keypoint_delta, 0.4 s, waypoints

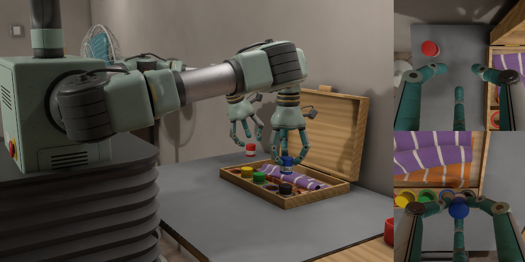R 240 339 1135, 1 100 0, 0 0 -100, 31, tips 0 -24 145, 20 11 145, -21 11 146. L 178 361 1472, 33 93 18, 83 -19 -52, 49, tips 0 33 146, 28 -16 146, -29 -17 146. Base. Camera 451, 0 22 98, 100 1 0

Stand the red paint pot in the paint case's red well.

R463526518499500486499500516t500507497i494497497m508494497 L502509577517486515528491512t500500500i500500500m500500500 B500500500
